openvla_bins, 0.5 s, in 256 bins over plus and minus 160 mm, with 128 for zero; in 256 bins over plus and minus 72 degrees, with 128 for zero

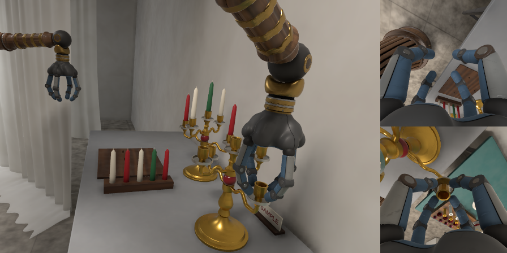R 165 140 541, -13 96 24, 31 26 -91, 44, tips 0 -32 179, 31 0 179, 1 32 179, -31 1 179. L -649 -151 1191, -11 97 24, -5 -24 97, 59, tips 0 40 179, 39 0 179, 0 -39 179, -39 0 179. Camera 468, 11 -97 -24

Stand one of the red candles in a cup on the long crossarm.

123 99 126 128 125 127 57 128 128 128 128 128 128 128 128 128 128 127 128 128 128 128 128 128 128 77 128 128 128 128 128 128 128 128 128 128 128 128
